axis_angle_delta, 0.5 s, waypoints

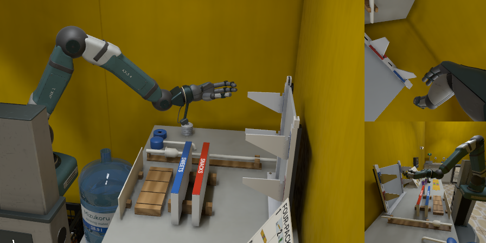R 318 -610 367, -19 -96 18, 98 -20 0, 44, tips 15 17 124, 21 76 125, 4 76 125. Base. Camera -1116 -729 965, 88 18 -45, 20 -98 0

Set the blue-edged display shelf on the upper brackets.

position: -4.1 4.3 -5.4; rotation: 0.83 -0.56 -0.09 35.2; thumb: 0.0 -0.1 0.0; index: 0.0 0.0 0.0; middle: 0.0 0.0 0.0
base: 0.0 0.0 0.0
